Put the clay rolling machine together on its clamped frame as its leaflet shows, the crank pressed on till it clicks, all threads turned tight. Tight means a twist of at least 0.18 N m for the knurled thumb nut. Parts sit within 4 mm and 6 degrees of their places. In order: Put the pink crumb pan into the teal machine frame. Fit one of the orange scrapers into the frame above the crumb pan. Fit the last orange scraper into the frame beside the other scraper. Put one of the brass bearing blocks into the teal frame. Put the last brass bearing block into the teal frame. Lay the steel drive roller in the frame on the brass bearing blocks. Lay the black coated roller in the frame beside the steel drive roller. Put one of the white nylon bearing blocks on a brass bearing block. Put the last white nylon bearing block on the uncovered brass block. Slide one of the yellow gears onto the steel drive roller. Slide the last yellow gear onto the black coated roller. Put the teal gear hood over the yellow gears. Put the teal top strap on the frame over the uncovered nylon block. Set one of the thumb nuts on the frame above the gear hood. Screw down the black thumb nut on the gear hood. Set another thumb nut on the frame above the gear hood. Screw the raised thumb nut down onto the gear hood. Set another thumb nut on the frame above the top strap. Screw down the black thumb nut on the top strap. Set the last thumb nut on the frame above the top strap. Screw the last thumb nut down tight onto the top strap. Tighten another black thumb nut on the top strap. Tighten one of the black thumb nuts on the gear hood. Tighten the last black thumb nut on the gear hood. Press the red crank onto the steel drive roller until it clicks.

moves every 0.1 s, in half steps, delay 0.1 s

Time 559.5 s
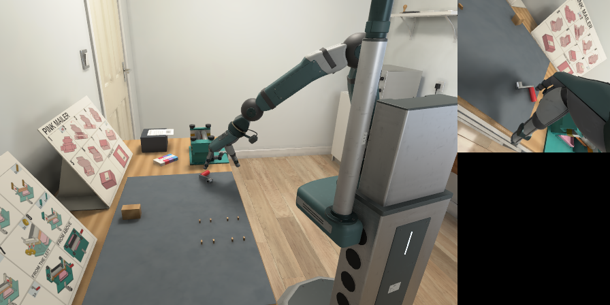C523 R494612493504598517400505494072t515487623i515605624m506544574e594512476

R424492489479530508500
R428496488479528508500
R455496492486518507500
R479498497494508504500
hold
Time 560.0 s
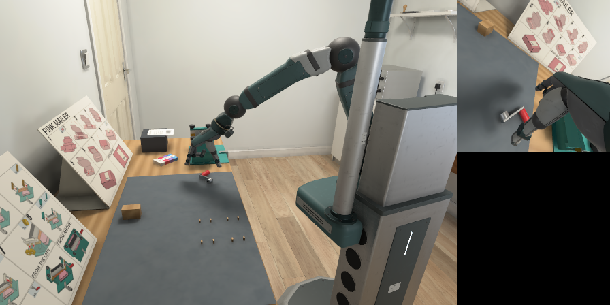C523 R478610490501600500401501515072t515487623i515605624m506544574e584515477

R498500499
hold
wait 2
Ri501500500m500500504
Ri504500500m499505522
Ri507501500m499528544
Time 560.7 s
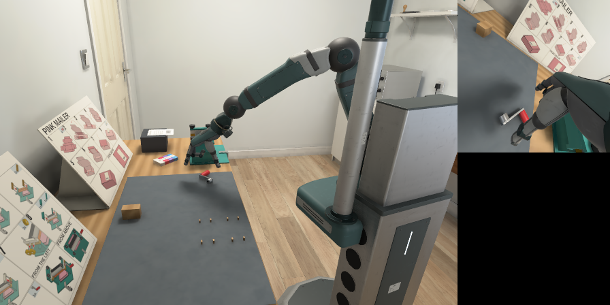C523 R477610490500600500401500516072t515487623i516605624m506543576e583516477

Ri507501500m500554545
Rm501553529
Rm501539509
Rm501518500
hold
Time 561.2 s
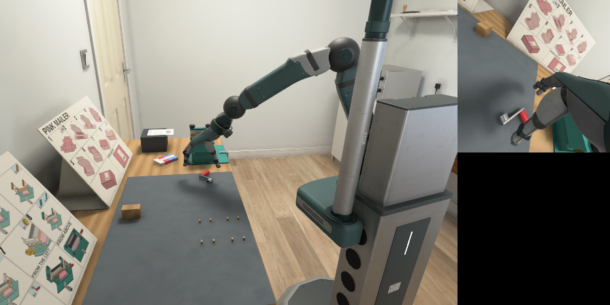C523 R477610490500600500401500516096t515487623i523606624m506603626e583516477

R500494500
R500470500
R500444500m500501500
R502432501
R502428501
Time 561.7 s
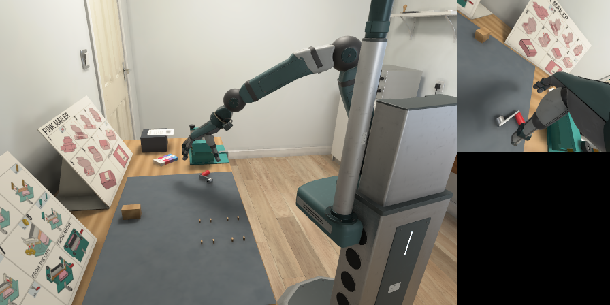C523 R477602490500600500401500516096t515487623i523606624m506606625e586515477

R500426500
R500426500
R500452500
hold
hold
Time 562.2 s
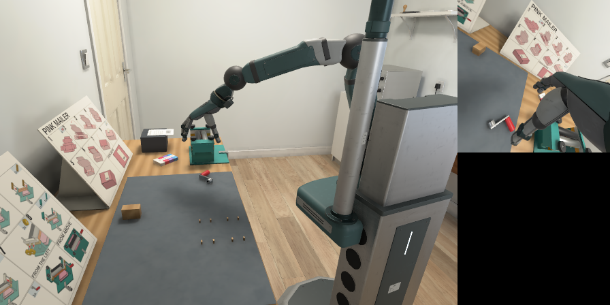C523 R478587490500600500401500516096t515487623i523606624m506606625e591513476

hold
B499500498
B492500492
B480500480
B466501466
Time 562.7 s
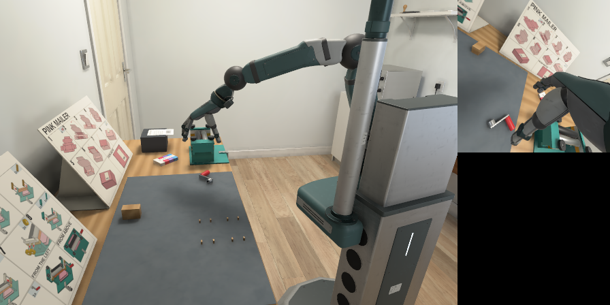C523 R478587490500600500401500517096t515487623i523606624m506606625e592513475

B453502454
R502498501500502500500 B445503446
B440503442
B439503442
B441503444
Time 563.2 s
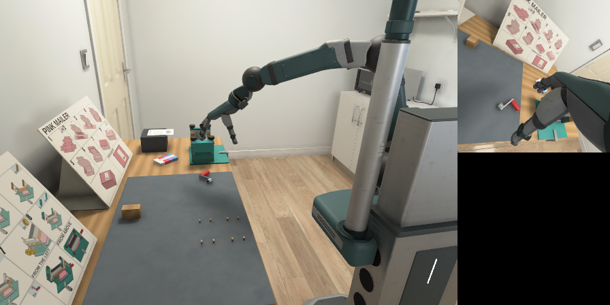C523 R496587489500600499407500537096t515487623i523606624m506606625e604513450

B448502450
B458502460
R499502502500500500500 B472501472
R499502502 B486501487
hold
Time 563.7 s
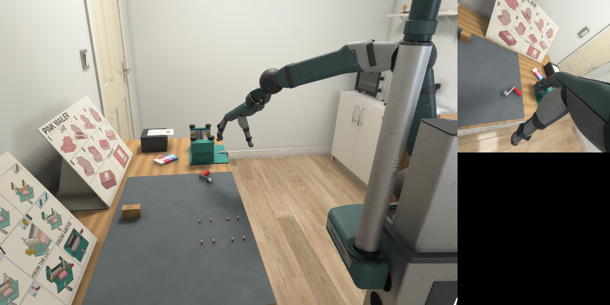C523 R507587486500600500413500549096t515487623i523606624m506606625e609513434

hold
R500500500
hold
hold
hold
R469506514497502501500t500508501i500488501m500491500 B500500500
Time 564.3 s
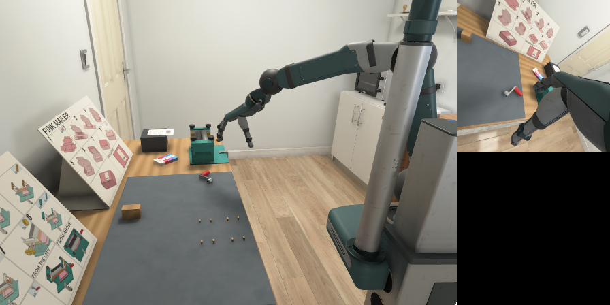C523 R507587485500600499413500549096t515487623i523606624m506606625e609513433

R439518527496506503500t500512501i500484501m500488500
R431542530496506503500t500514501i500485501m500488500
R442558524496504503500t500513500i500488500m500488500
R448562522496504503500t500513500i500487500m500488500
R442564524496506503500t500513500i500488500m500488500
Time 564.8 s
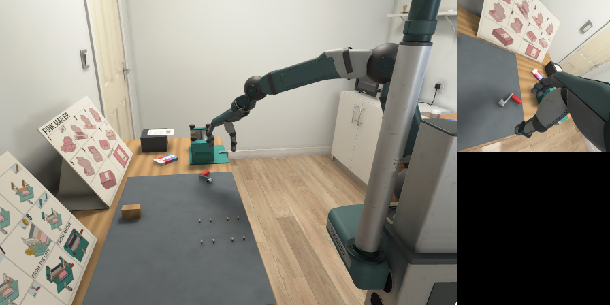C523 R494594491499600496415501552074t516502624i523589625m506593625e596518440

R442564524497506505500t500513500i500488500m500488500
R446560521497504505500t500511500i500495500m500488500
R465540514t500508500i500495500m500495500
R483518508499502502500t500502500m500495500
Rt500502500m500497500
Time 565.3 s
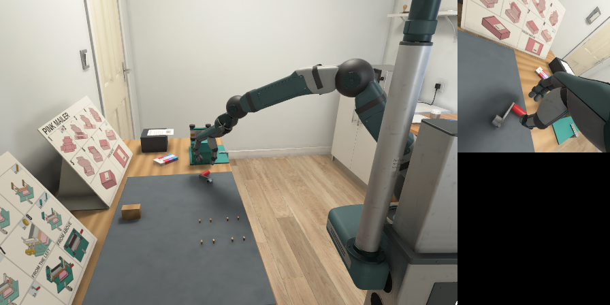C523 R480610496496600494417500555040t515520624i523574625m506575625e581528448

R500502500t500507499i500496499m500494499
Rt500501500i501500500m500499500
Rt500510498i500495499m500495499
Rt500498501i500502501m500501501
hold
R500504500
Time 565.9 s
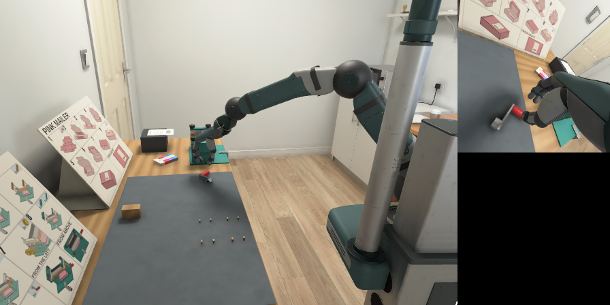C523 R480610496496600494417500556028t515527623i524569625m506570625e581528448

R501524498t500497500i500501500
R500544496
R500546496
R501534498
R501528498
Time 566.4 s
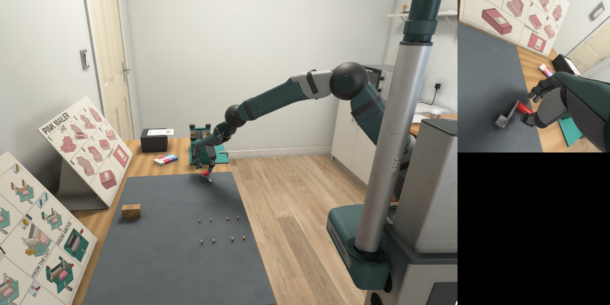C523 R479618496496600493417500556036t515521624i524572626m506572626e579530448

R500524500
R500516500
hold
Rm500501500
Rt500506500i500493500m500494500
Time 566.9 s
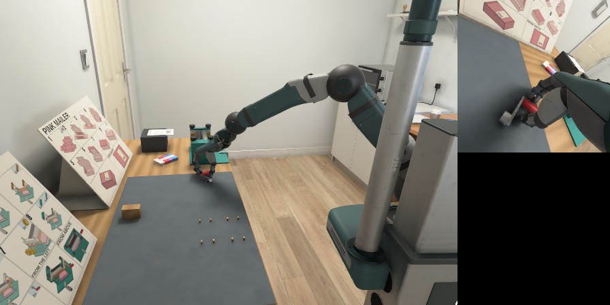C523 R479623496495600493417500556036t515521624i524572626m506572625e578531449

Rt500502500i500498500m500499500
Rt500507499i500496499m500496499
Rt501513497i499494498m500493497
Rt501517496i499492498m500490497
hold
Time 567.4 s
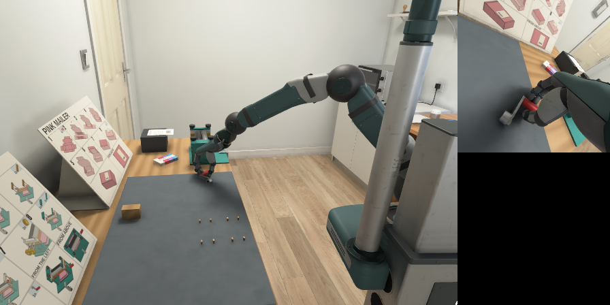C523 R480623496496600493417500556019t516531623i523565624m506566624e578531449

Rt501509497i500495499m500495499
Rt500509498i500494499m500495499
hold
Rm499494499
Rt501511496i499494498m499493498
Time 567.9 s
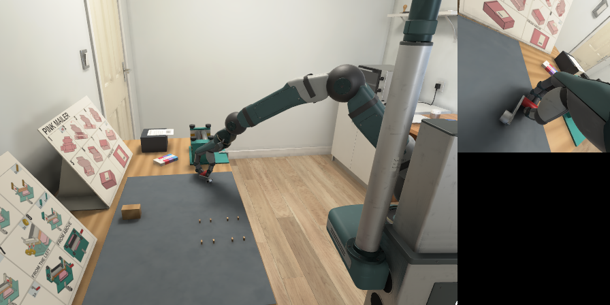C523 R480623496496600493417500556013t516535623i523563625m507563624e578531449

Ri499493498
Rt501512496
R500496500
R500474500
R500446500
R500432500
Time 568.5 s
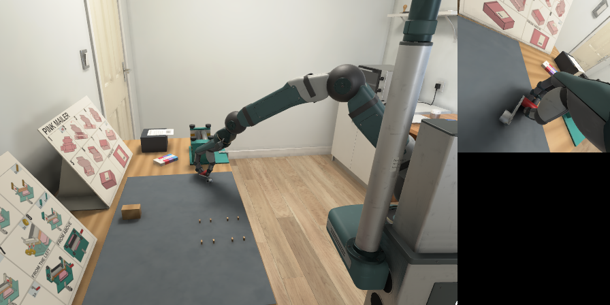C523 R479621496496600493417500556013t516534623i523562624m506562624e578531449

R500430500
R500420500
R501410498
R500402500
R500408500
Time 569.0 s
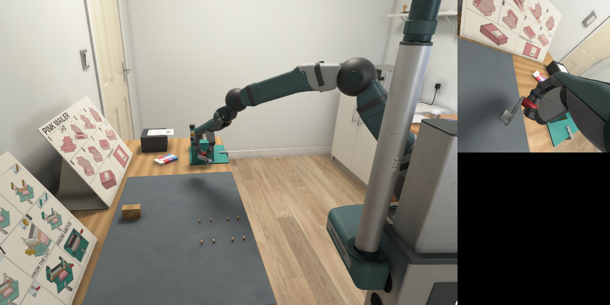C523 R480601496495600493417500556013t516534623i523562624m506562624e584526446

R500438500
R500470500
hold
hold
hold
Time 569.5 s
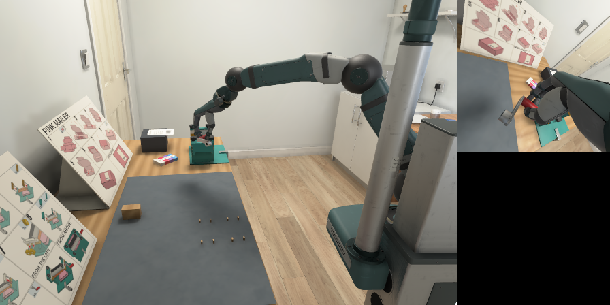C523 R479587496496600493417500556013t516534623i523562624m506562624e586525445

B501500500
R500498500 B505500501
B511500503
B517500504
B523500505
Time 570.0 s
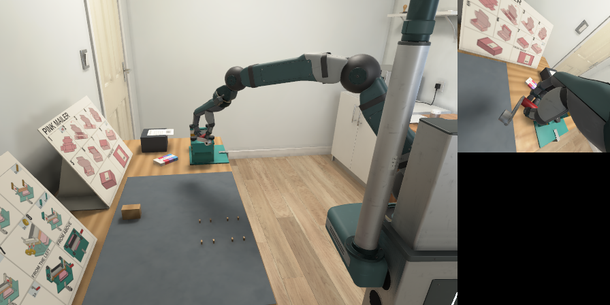C523 R479587498496600493417500555013t516534623i523562624m506562624e585525447

B528500507
B534500508
B539500509
B544500511
B548501513
